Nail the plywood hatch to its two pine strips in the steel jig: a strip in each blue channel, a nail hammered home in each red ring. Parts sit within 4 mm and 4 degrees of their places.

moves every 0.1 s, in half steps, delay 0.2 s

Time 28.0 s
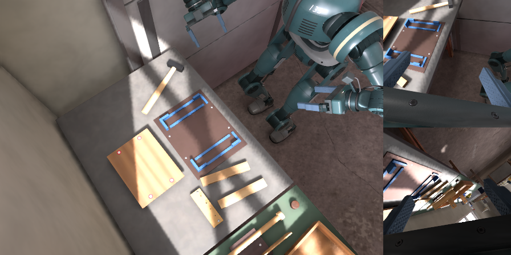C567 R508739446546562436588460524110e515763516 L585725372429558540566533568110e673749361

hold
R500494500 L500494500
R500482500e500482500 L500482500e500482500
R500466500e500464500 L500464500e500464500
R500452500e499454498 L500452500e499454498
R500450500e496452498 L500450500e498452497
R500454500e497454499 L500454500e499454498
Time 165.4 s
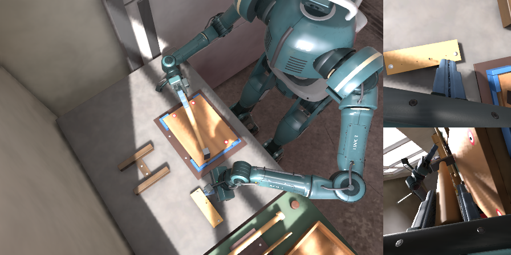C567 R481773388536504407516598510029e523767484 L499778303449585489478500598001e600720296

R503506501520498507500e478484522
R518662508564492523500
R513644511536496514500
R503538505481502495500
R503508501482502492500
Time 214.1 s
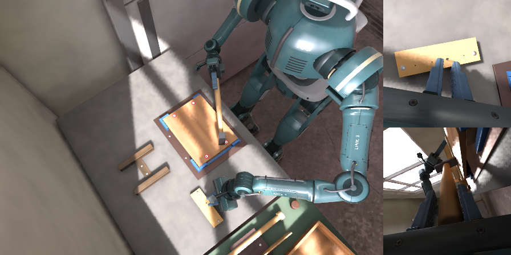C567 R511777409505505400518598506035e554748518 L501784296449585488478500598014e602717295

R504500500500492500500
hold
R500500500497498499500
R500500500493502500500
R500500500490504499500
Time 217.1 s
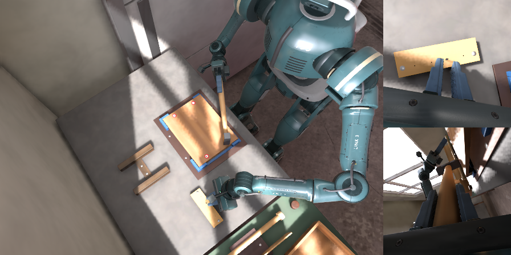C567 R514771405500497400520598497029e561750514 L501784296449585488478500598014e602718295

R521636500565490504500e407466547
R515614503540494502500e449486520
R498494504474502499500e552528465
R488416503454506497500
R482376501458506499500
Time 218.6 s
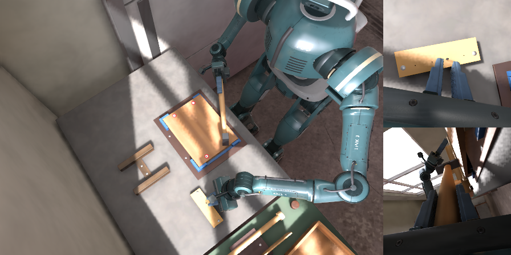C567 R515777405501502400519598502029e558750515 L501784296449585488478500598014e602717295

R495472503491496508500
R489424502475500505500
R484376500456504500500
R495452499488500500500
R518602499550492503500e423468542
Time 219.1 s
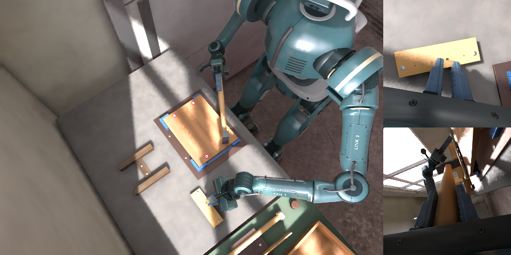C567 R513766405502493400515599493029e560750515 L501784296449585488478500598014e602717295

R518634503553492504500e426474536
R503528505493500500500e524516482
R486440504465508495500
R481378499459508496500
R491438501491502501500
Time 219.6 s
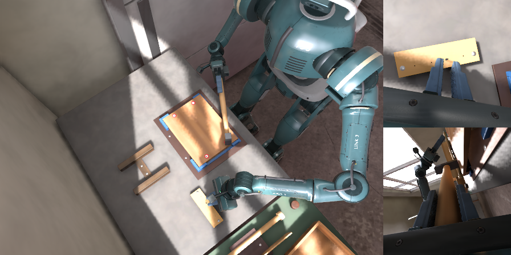C567 R515774405503499400515599499029e558750515 L501784296449585488478500598014e602717295

R516588500549492504500
R523648503562490503500e416470539
R507572505513498502500
R496518505490506499500
R497504502497504499500
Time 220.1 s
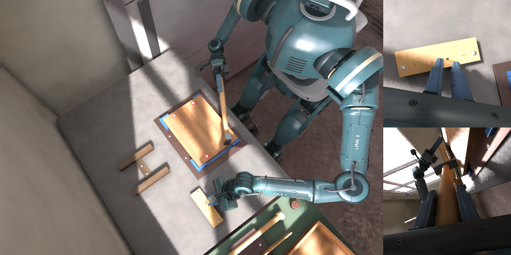C567 R516777405506509401514599510033e554749517 L501784296449585488478500598014e602717295

R497506502504502500500
hold
hold
R496480509504504500500 L496516498
R489458525504508500500 L492530498
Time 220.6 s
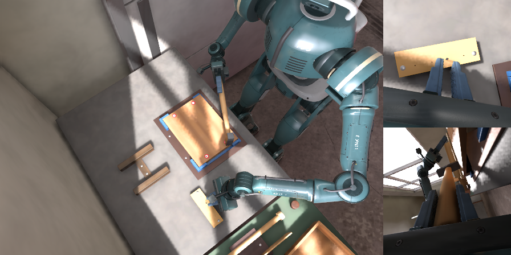C567 R515777405504502400514599502029e557750516 L501784296449585488478500598014e602717295

R475462556499514498500 L495530499
R459484584491522496500 L497518499500500500486
R450498598491528496500 L500508500
R450500601492530498500
R450502601492528498500e579500466 L500502500
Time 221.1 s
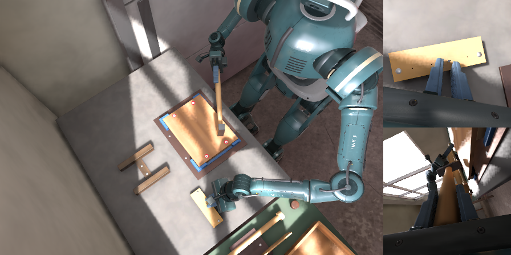C567 R509772420491505401516599504029e567740521 L500790295449585488478500598006e600720296

R452502597492528498500e577518446
R463506579492524498500e557526446
R473512557490516499500e535530452
R485520530491508501500e516536456
R493526508494504501510e504530467
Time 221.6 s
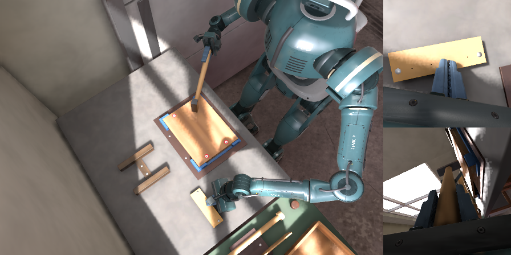C567 R497774445468504405519598498029e582741512 L500790295449585488478500598002e600720296

R497514499496502500506e501518481 L500496500
R497504499 L500490500
L500484500
L500478500
R501498502504498500500
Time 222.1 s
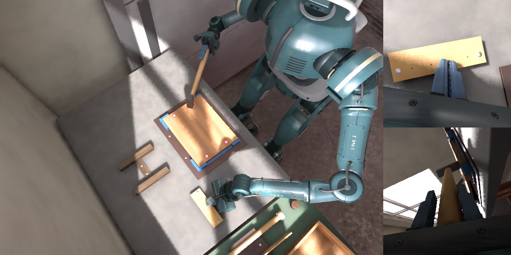C567 R496777447465502406519598495035e583745508 L500790295450586489478500598002e600720296

R503498501508498498500 L497480499
R500500500506498499500 L497482499
R503500501
R504500500500494500500
R509500499497488499500
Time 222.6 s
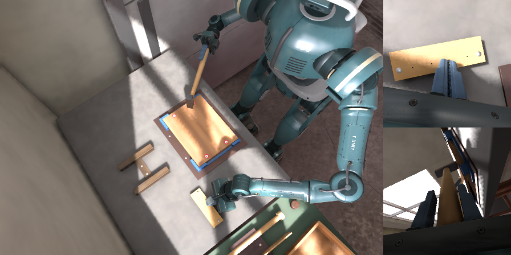C567 R496777447467506406520598499035e582744510 L500789295450586489478500598003e600719296

hold
hold
hold
hold
hold
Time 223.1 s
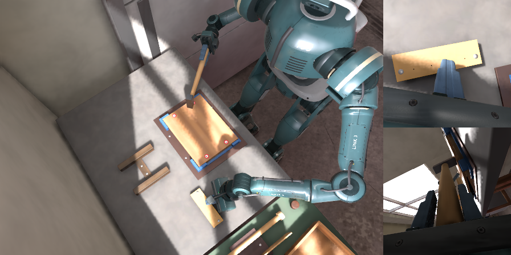C567 R497777446472505404520598499035e580744511 L500787295449585488478500598000e600719296

R500498500496500500500 L500500500500500500514
R501498502490502503500
R500498500
R500498500499502503500
R500500500501502502500
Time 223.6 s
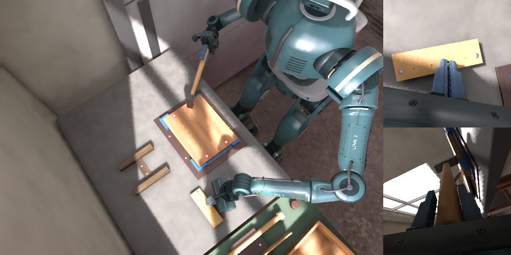C567 R497777447471500404519598495035e581746509 L500787295449585488478500598011e600719296

hold
R499500494
R497500488500500500465
R498502489
R500504496
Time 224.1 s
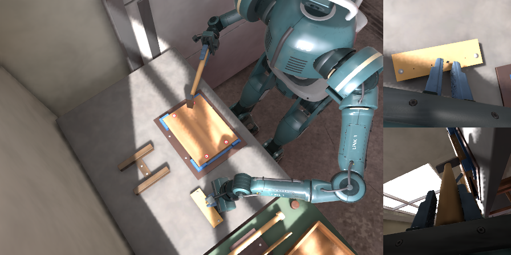C567 R497777446470500405518598495035e581746509 L500787295449585488478500598014e600719296

R499504498
hold
hold
hold
L501510502
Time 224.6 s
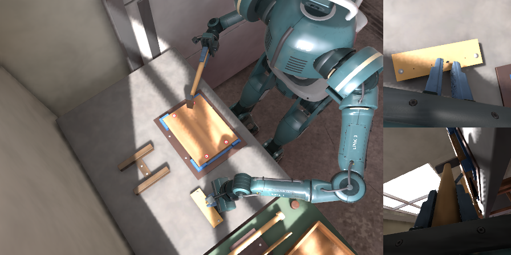C567 R496777445470500405518598494029e581747508 L500787295449585488478500598014e600719296

L503518501
L503518501
L500510500500498500500
L500506500
hold
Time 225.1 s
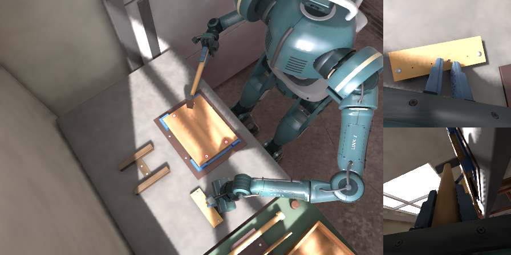C567 R496777445470500405518598494029e581747508 L500790295449585488478500597014e600720296

hold
L500502500500500500486
hold
hold
hold
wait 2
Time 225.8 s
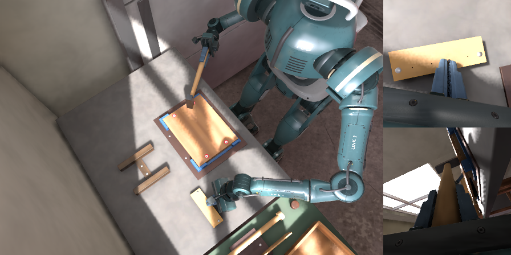C567 R496777445470500405518598494029e581747508 L500790295449585488477501597001e600720296

L500498500
L497494499
L497488499
L497486499
L497484499
hold
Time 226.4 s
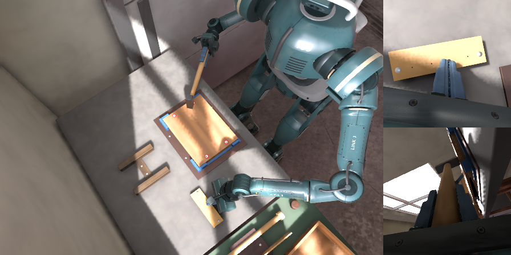C567 R496777445470500405518598494029e581747508 L500790295450586488477500597001e600720296

hold
hold
L497488499
hold
L497490499499500503500
hold
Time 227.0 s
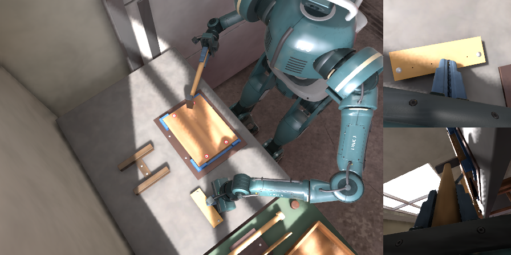C567 R496777445470500405518598495029e581747508 L500789295450586488477500597002e600720296

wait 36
L499490498
L500490496
L501492495
L503492494
hold
hold
L500492496
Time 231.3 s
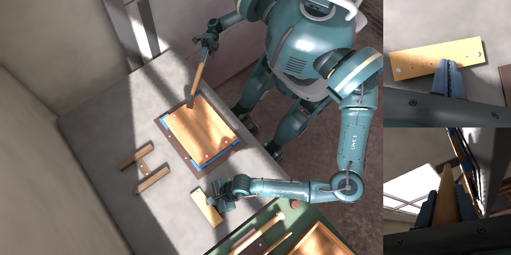C567 R496777445470500405518598494029e581747508 L500789295450586489478500598002e600720296

L497492499
L495492503
L494492506
L494492506
hold
hold
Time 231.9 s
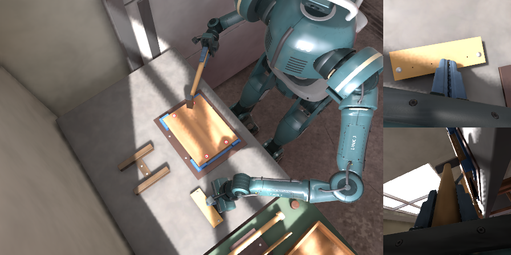C567 R496777445470500405518598494029e581747508 L500789295450586488477501597002e599720296

L496490505
L498488504
L499484503
L501484502
L501486502
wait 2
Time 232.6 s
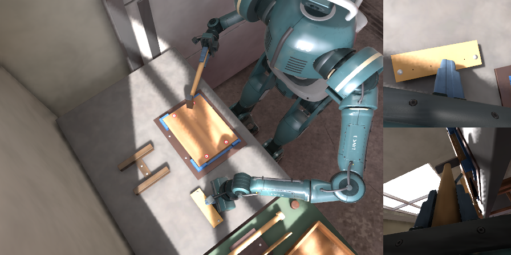C567 R496777445470500405518598494029e581747508 L500786295448585488477500597000e600719296

hold
hold
R500500500500500500500 L500500500500500500513
hold
hold
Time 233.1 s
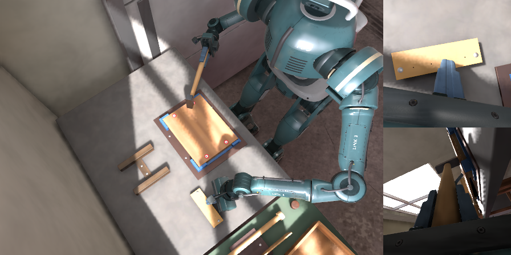C567 R496777445470500405518598494029e581747508 L500787295449585488477500597002e601719296

hold
hold
L500506500499500505500
L500514500499500510500
L502516499499500510500
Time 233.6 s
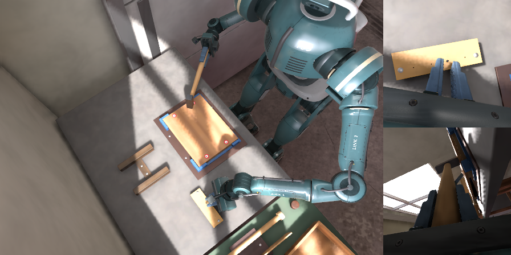C567 R496777445470500405518598494029e581747508 L500787295448585488477500597013e601719296

L502514499499500505500
L500510500499500503500
hold
L500504500500500500487
hold
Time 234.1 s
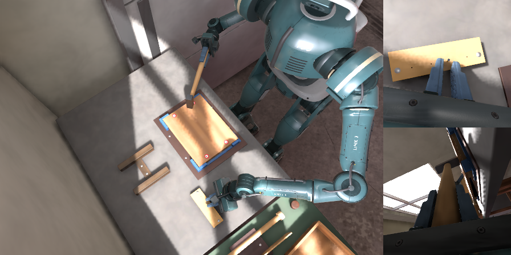C567 R496777445470500405518598494029e581747508 L500790295443581487477500597013e603721296

hold
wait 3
L500500500
L498498501
L497494499
L497490499
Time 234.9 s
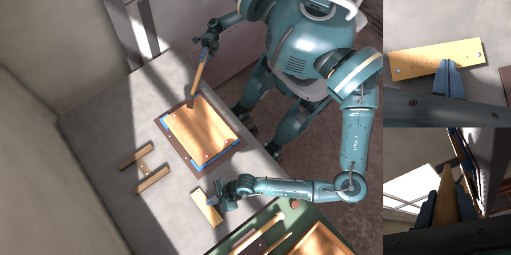C567 R496777445470500405518598494029e581747508 L500790295443581487477500597000e603721296

hold
hold
L496486500
L496484500
hold
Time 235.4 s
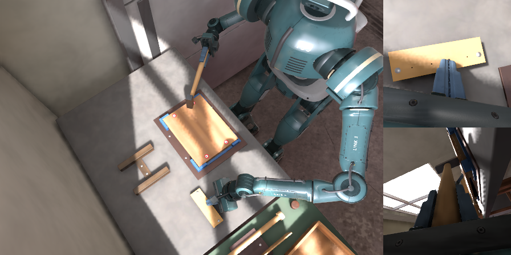C567 R496777445470500405518598494029e581747508 L500790295444582487477500597000e602721296

L496484500
hold
hold
L495482499
L495480499
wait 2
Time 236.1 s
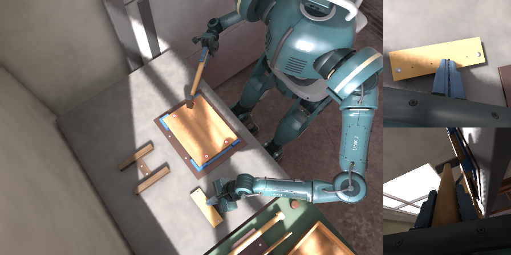C567 R496777445470500405518598494029e581747508 L500789295445583487477500597000e602720296

L492478498
L492478498
L504500500
hold
hold
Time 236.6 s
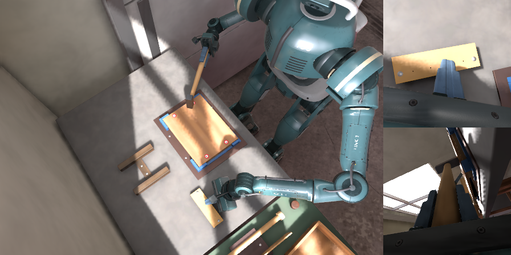C567 R496777445470500405518598494029e581747508 L499785295443581487478500597000e602719296

L501502502
L500500500500500500513
hold
hold
hold
L500504500
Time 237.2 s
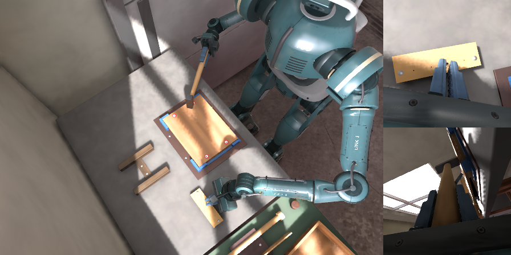C567 R496777445470500405518598494029e581747508 L499786295443581487477500597013e603720296

L504516502
L506524503
L505520501
L503512501
hold
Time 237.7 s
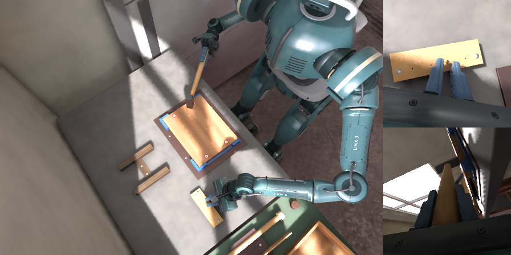C567 R496777445470500405518598494029e581747508 L500789295443581487477500597013e603721296

hold
L500504500500500500487
hold
hold
hold
hold
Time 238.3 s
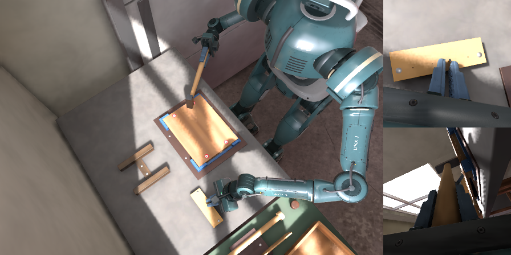C567 R496777445470500405518598494029e581747508 L500790295443581487477500597001e603721296

hold
L496504500
L492504498
L489504497
L485502495
L484502496
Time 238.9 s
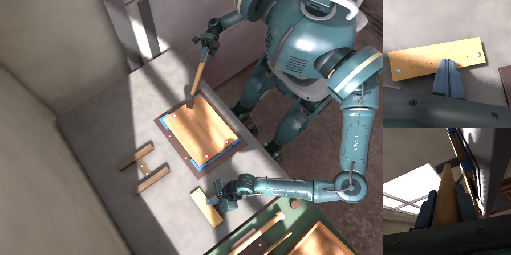C567 R497777445470500405518598494029e581747508 L500790295443581487477500597000e603721296

hold
hold
hold
L489500497
L491496496
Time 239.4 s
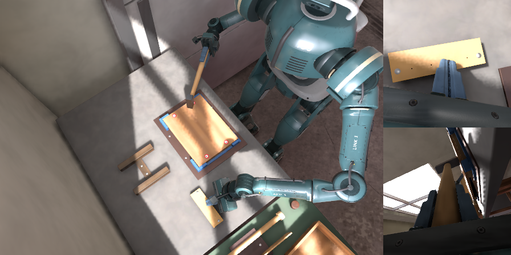C567 R497777445470500405518598494029e581747508 L500790295444582487477500597002e602721296

L492492498
L495490499
L495486499
L497484499
hold
